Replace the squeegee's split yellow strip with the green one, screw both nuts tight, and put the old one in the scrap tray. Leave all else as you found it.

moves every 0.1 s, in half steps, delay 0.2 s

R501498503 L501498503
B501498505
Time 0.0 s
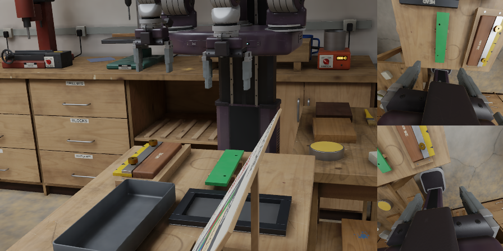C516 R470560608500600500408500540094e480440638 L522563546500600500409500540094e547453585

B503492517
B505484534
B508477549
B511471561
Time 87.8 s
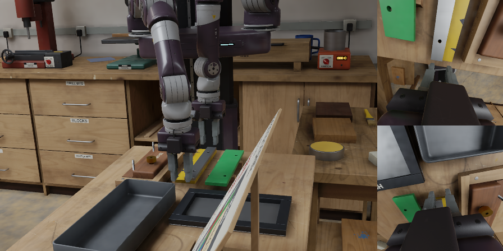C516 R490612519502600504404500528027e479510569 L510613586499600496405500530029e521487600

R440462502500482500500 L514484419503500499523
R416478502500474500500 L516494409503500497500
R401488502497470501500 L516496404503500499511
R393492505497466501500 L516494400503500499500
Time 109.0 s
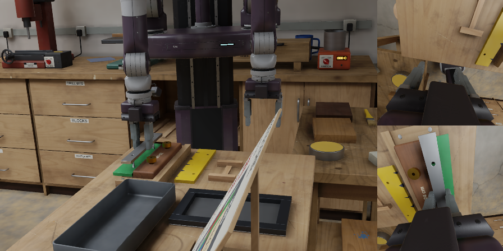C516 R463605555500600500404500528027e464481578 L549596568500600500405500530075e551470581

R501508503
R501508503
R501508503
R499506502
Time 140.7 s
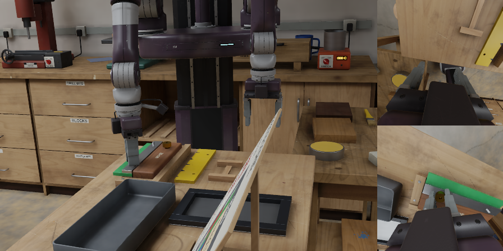C516 R458608537500600499483500598024e460491573 L549596568500600500405500530075e551470581

R503498503500616500500
R503498503500614500500
R503498503500616500500
R501498503500606500511
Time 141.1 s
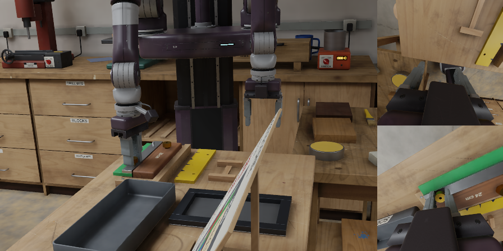C516 R458608537500600500561500579024e460491573 L549596568500600500405500530075e551470581

R501498503500568500500
hold
R502498501500504500500
hold
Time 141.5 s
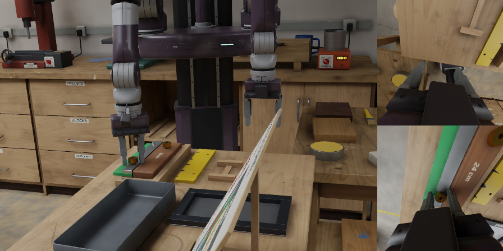C516 R458608537500600500598500520035e460491573 L549596568500600500405500530075e551470581

hold
hold
R499498502500454500500
R499498502500406500500
R499498502500388500500
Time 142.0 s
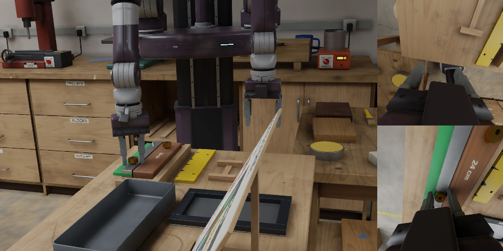C516 R458608537500600500598500518035e460491573 L549596568500600500405500530075e551470581

R501498503500384500500
R501498503501384498500
R501498503501384498500
R499498502499386497500
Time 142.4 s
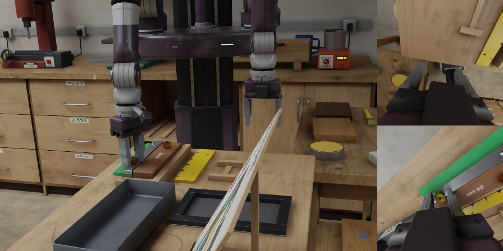C516 R458608537499600500561500580035e460491573 L549596568500600500405500530075e551470581

R499498502498388499500
R499498502500386500500
R501498503500386500500
R502498501500386500500
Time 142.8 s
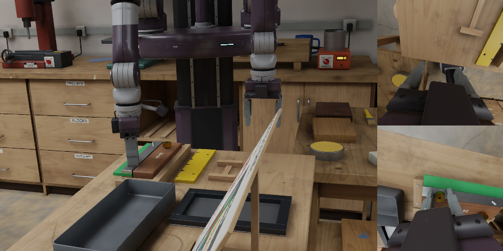C516 R458608537500600500481500598035e460491573 L549596568500600500405500530075e551470581

R502498501500386500500
R501498503500386500500
R501498503501386498500
R499498502501388498500
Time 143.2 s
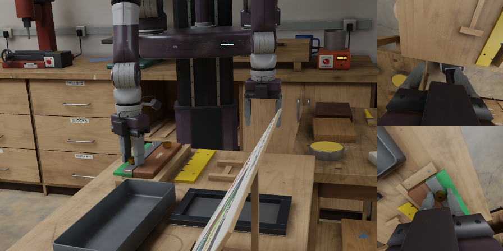C516 R458608537500600500415500552035e460491573 L549596568500600500405500530075e551470581

R499498502500386500500
R499498502500386500500
R501498503500386500500
R501498503500386500500
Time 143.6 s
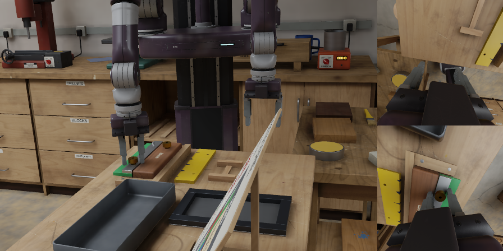C516 R458608537500600500404500472035e460491573 L549596568500600500405500530075e551470581

R501498503500386500500
R499498502498386499500
R500498500498386499500
R499498502500386500500
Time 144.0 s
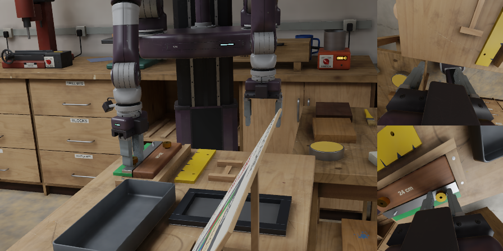C516 R458608537500600500456500410035e460491573 L549596568500600500405500530075e551470581

R501498503500384500500
R501498503500386500500
R501498503500394500500
R501498503500434500500
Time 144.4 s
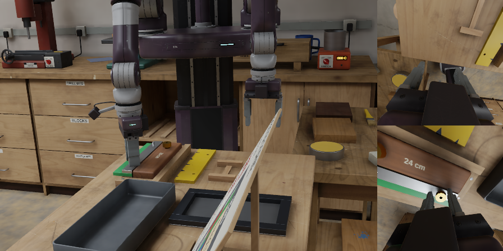C516 R458608537500600500537500407035e460491573 L549596568500600500405500530075e551470581

R499498502500476500500
hold
R500500500498500499481
hold
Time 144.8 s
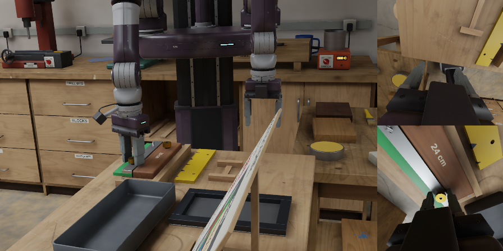C516 R458608537499600500578501437035e460491573 L549596568500600500405500530075e551470581

R501500503
hold
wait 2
R500500504500544500500
R500500504500588500500
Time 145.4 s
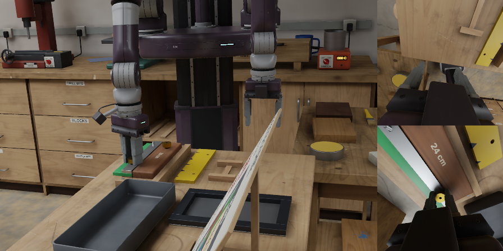C516 R458608537500600500578500437024e460491573 L549596568500600500405500530075e551470581

R500500504500608500500
R500500504500608500500
R500500504500608500500
R500500504500610500500
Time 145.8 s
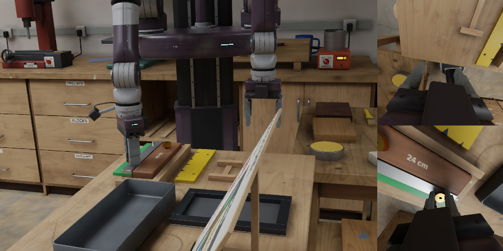C516 R458608537500600500537500407024e460491573 L549596568500600500405500530075e551470581

R500500504500610500500
R500500504500608500500
R500500504500610500500
R502500505500608500500
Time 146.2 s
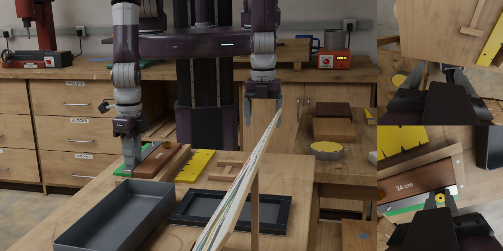C516 R458608537500600500451499413024e460491573 L549596568500600500405500530075e551470581

R501500507500610500500
R501500507500608500500
R501500507502608501500
R501500507502610501500
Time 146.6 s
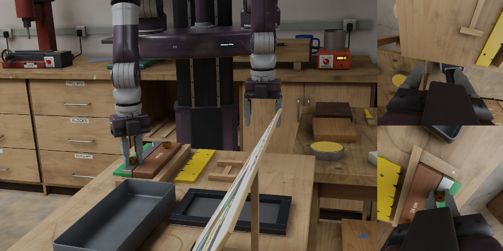C516 R458608537500600499404500473024e460491573 L549596568500600500405500530075e551470581

R502500505500610500500
R502500505500608500500
R502500505500610500500
R502500505500608500500
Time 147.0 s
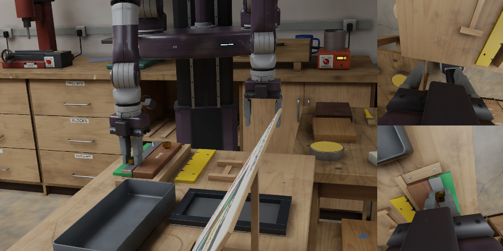C516 R458608537500600499413500550024e460491573 L549596568500600500405500530075e551470581

R504500506500608500500
R504500506500604500500
R502500505500578500500
R502500505500552500500
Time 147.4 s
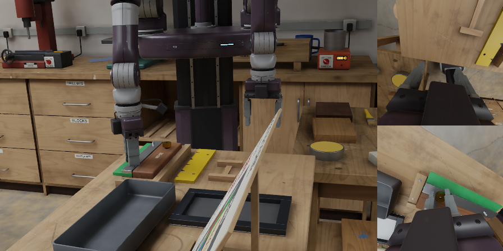C516 R458608537500600499474500597024e460491573 L549596568500600500405500530075e551470581

R502500505500538500500
R502498505501534498500
R502498505503532499500
R502498505502532501500
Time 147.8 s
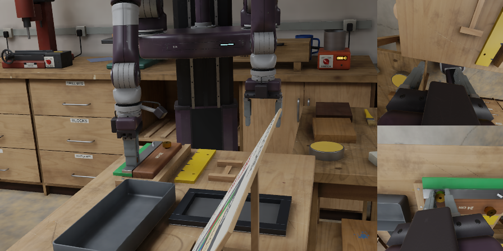C516 R458608537500600499512501599024e460491573 L549596568500600500405500530075e551470581

R502498505500524500500
R502498505500516500500
R502498505500512500500
R502498505500512500500
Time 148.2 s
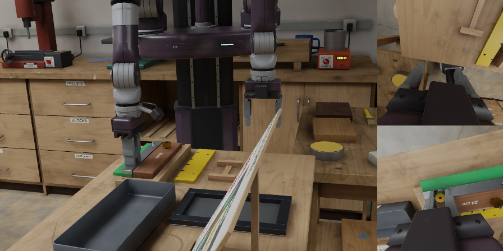C516 R458608537500600499530500595024e460491573 L549596568500600500405500530075e551470581

R502498505500512500500
R502498505502512501500
R502498505502512501500
R501498503500498500500
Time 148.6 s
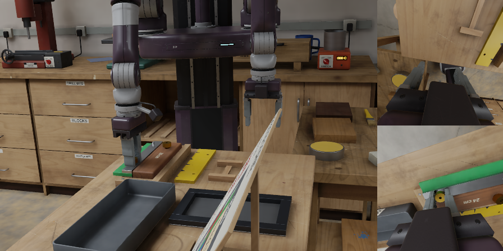C516 R458608537500600499538501593024e460491573 L549596568500600500405500530075e551470581

R501498503498492499500
hold
hold
hold
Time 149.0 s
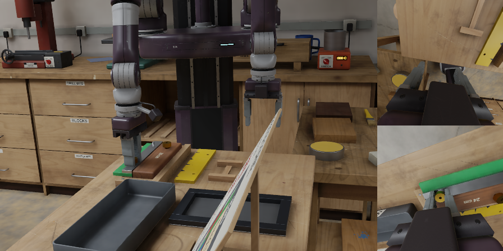C516 R458608537500600499539501592024e460491573 L549596568500600500405500530075e551470581

R501498503500506500500
R501498503500516500500
R501498503500522500500
R501498503500522500500
R501498503500516500500
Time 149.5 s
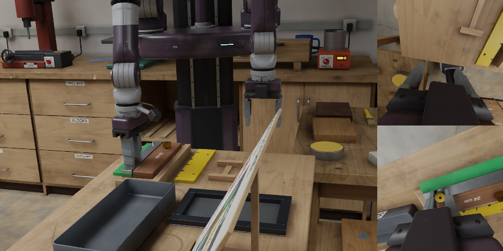C516 R458608537500600499544501590024e460491573 L549596568500600500405500530075e551470581

hold
hold
R501498503500502500516
hold
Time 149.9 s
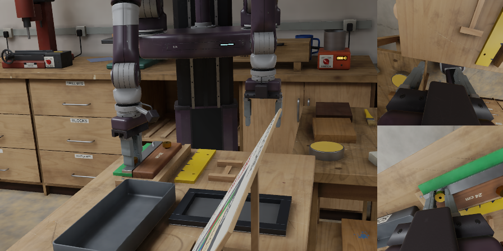C516 R458608537500600499551501586024e460491573 L549596568500600500405500530075e551470581

hold
hold
R499498502
hold
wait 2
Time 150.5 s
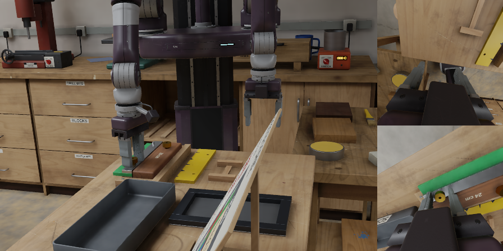C516 R458608537500600499552501586040e460491573 L549596568500600500405500530075e551470581

R497476503 L475500502500476500497
R493454506500496500503 L446500502500450500500
R479450508500478500500 L416502502500426500496
R462458516500454500506 L397502500500408500491e419510510
R441462524500426500500 L386502500500398500500e414510521
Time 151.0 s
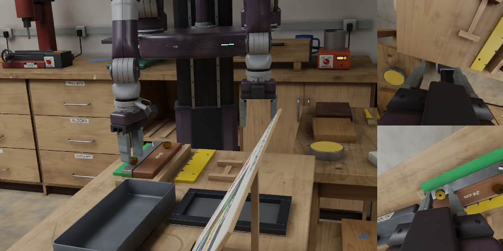C516 R457604537500600499551501586043e460487575 L544596568500600500401500513072e546470581

R424466532502406501506 L384502501500396500496e419514525
R416466537502398501500 L384504501499396502500
R413468538502396501507 L384504501499396502495
R414466536502396501500 L384502501499396502500
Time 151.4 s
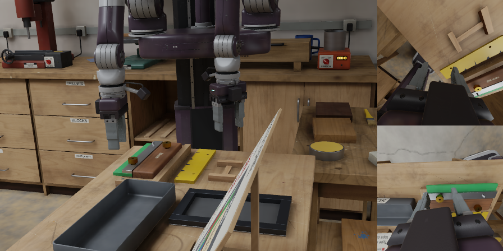C516 R446596542500600499504501600055e452479578 L521597567501600500416500446059e529472584

R417468535502396501505 L385504502499396502495
R419468534502400501500 L388504501499398502500
R424470534502408501503 L396504502499406502500
R440476526502428501500 L420502502499428502500
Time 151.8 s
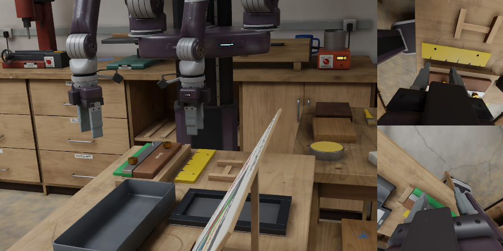C516 R427589549500600499435501576067e441473585 L497598567501600500476500403049e514477589

R459482519502450501500 L449500501499452502500
R481490509501474503500 L476498500498476504500
hold
L501498503499498502500
